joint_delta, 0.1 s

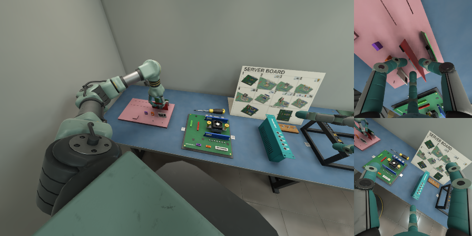R joints 78 47 -36 135 -133 106 -77, 456 -130 372, 60 54 -60, 60 -79 -11, 142, tips 0 -82 147, 71 41 147, -71 41 147. L joints 48 67 -42 93 112 -118 -97, 467 491 71, 6 2 -100, 90 43 7, 29, tips 0 23 147, 19 -12 146, -19 -11 147. Torso joints 364. Base. Head 38 48. Camera 87 49 576, 52 41 -75, 61 -79 0

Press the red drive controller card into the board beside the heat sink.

L476495507496472527479501t500500500i500500500m500500500 B500500500
